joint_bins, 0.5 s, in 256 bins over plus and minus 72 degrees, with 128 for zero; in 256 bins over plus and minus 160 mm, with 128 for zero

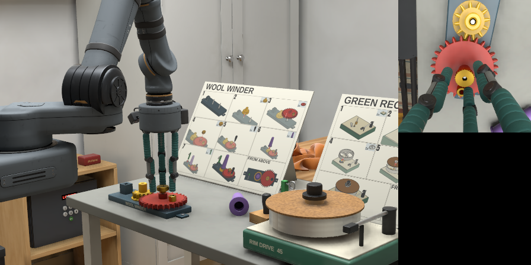R joints 38 -61 27 133 -6 23 58, 435 10 67, 0 0 -100, 64 77 0, 38. Torso joints 751. Base. Camera -551 -1209 482, 66 73 -18, 74 -68 -2

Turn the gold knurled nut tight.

135 119 130 124 128 131 23 76 127 128 128 128
